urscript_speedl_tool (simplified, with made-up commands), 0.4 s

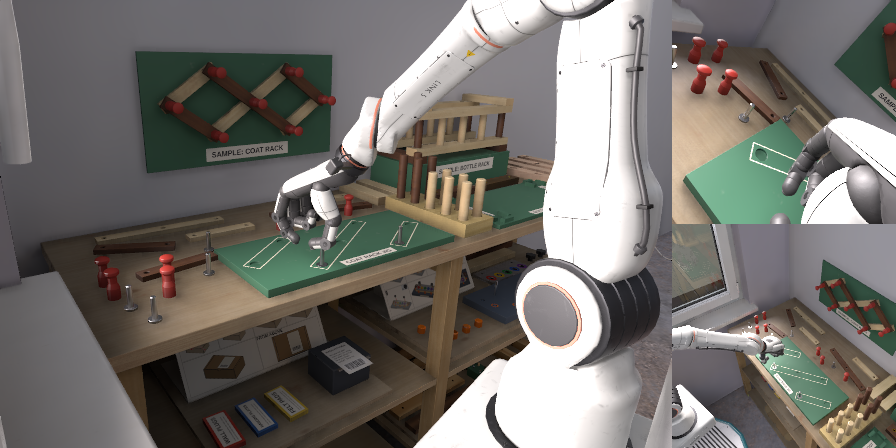R -49 380 926, -3 100 2, -83 -3 56, 11, tips 24 43 154, 25 90 157, 9 62 103, -14 58 87, -31 58 79. Base. Camera 444, 1 34 94, 100 -3 0

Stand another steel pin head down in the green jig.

speedl(in_tool([0.148, 0.044, -0.016, 0.03, 0.00, 0.27]), a=5)
rq_move(235)
set_thumb([0.000, 0.000, 0.000])
set_index([0.000, 0.000, 0.000])
set_middle([-0.001, 0.000, 0.002])
set_ring([0.000, -0.001, 0.013])
set_little([0.001, -0.004, 0.008])
set_base([0.000, 0.000, 0.000])
